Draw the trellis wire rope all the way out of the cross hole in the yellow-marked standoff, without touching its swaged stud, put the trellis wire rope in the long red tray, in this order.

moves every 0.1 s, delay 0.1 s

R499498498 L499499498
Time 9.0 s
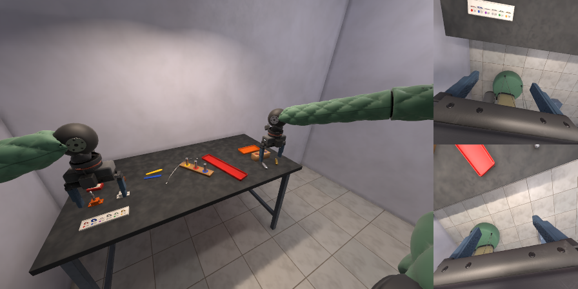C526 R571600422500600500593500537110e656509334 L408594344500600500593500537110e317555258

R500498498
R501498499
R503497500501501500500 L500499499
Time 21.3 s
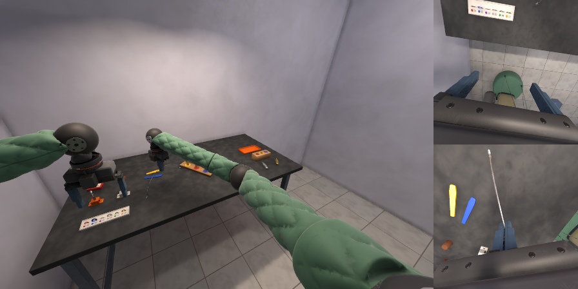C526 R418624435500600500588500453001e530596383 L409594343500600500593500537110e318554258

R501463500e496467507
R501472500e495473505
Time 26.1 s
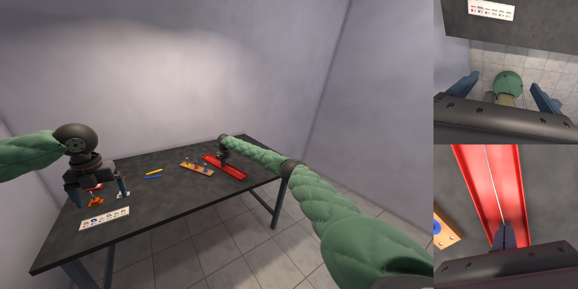C526 R512658487500600500570500571001e586594383 L408594343500600500593500537110e317554257

hold
hold
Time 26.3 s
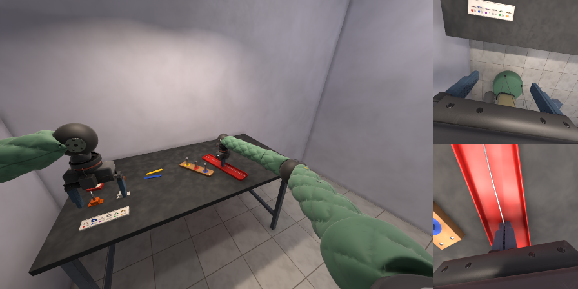C526 R512658487500600500570500571001e585594383 L408594343500600500593500537110e317554257

hold
hold
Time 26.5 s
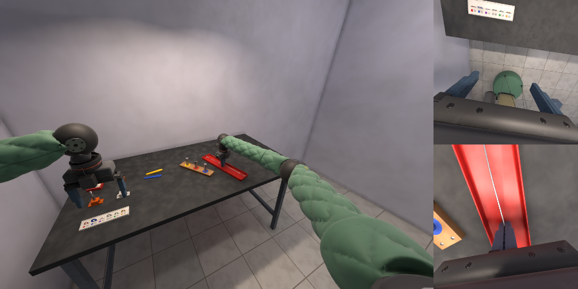C526 R512658487500600500570500571001e585594383 L408594343500600500593500537110e317554257

R500498499500500500532
hold
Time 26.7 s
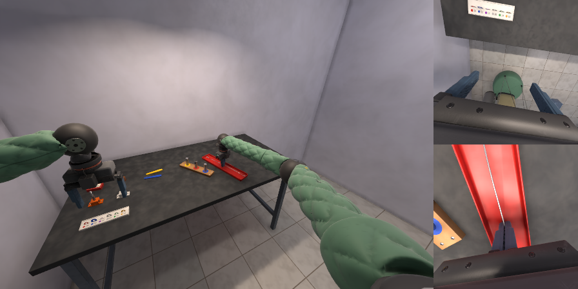C526 R512658487500600500570500571001e585594383 L408594343500600500593500537110e317554257

hold
hold
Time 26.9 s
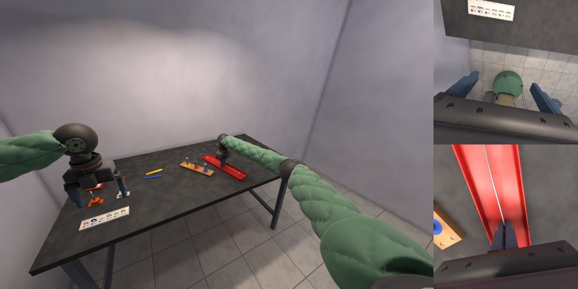C526 R512658487500600500570500571025e585594383 L408594343500600500593500537110e317554257

hold
hold
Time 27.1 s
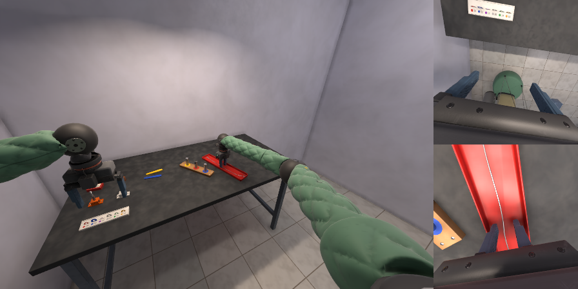C526 R512658487500600500570500571033e585594383 L408594343500600500593500537110e317554257

R501493499
R501483499
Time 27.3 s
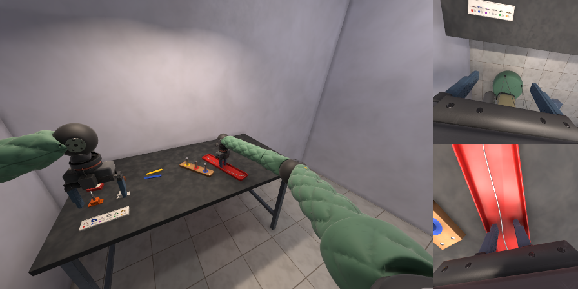C526 R512657487500600500570500571033e585594383 L408594343500600500593500537110e317554257

R500469499
R500456499
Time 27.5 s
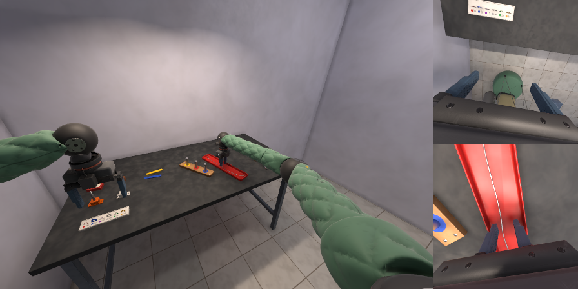C526 R512652487500600500570500571033e586592383 L408594343500600500593500537110e317554257

R500449498500500500540e493479507
R500444499500500500540
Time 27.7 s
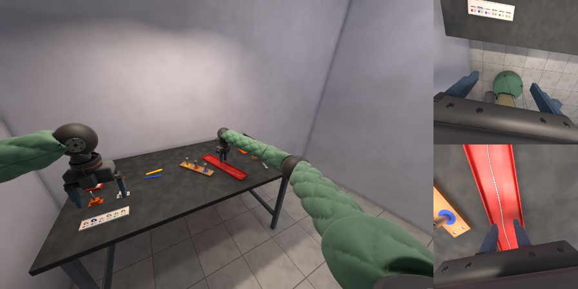C526 R512641487500600500570500571033e588587384 L408594343500600500593500537110e317554257

R499452499499500500540
R500466499499500500540
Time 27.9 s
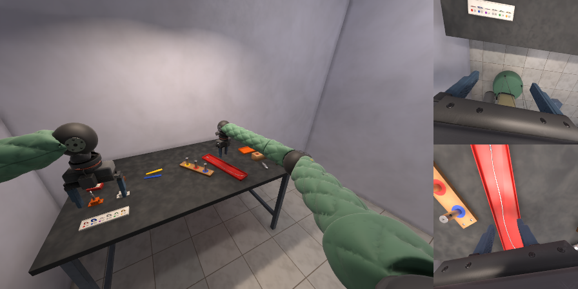C526 R512630488500600500570500571069e588583385 L408593343500600500593500537110e317554257

R500479499500500500540
R500490499500500500522
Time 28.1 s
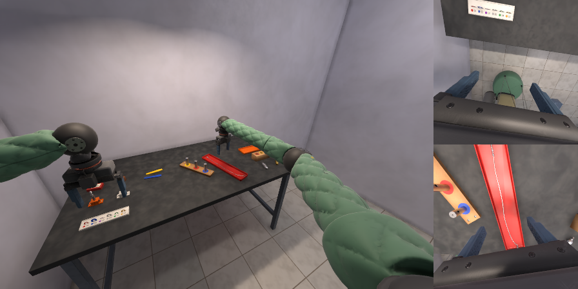C526 R512626488500600500570500571108e588581386 L408594343500600500593500537110e318554257

hold
hold
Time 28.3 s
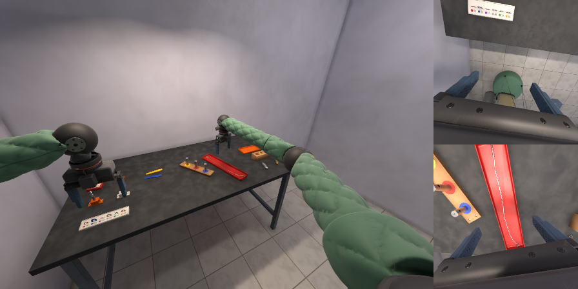C526 R512625488500600500570500571110e588580386 L408594343500600500593500537110e317554257

hold
hold
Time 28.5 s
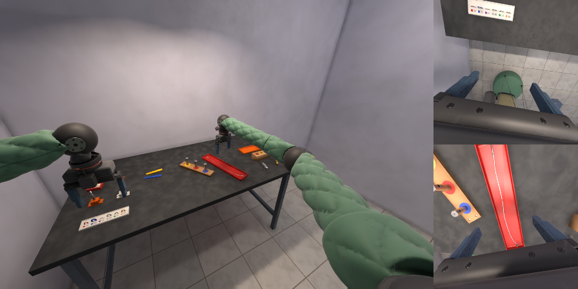C526 R512625488500600500570500571110e588580386 L408594343500600500593500537110e317554257

hold
hold
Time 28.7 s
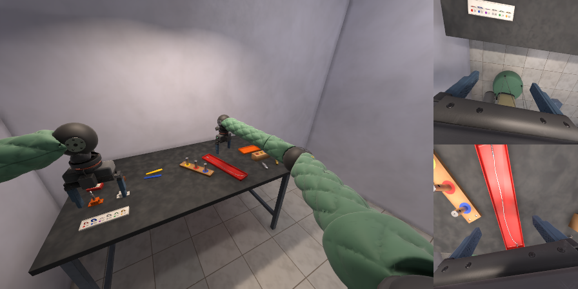C526 R512625488500600500570500571110e588580386 L408594343500600500593500537110e317554257

hold
hold
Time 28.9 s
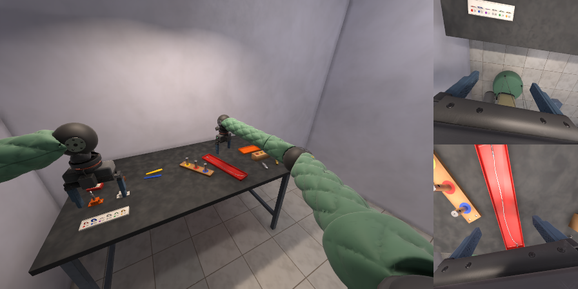C526 R512625488500600500570500571110e588581386 L408594343500600500593500537110e317554257

hold
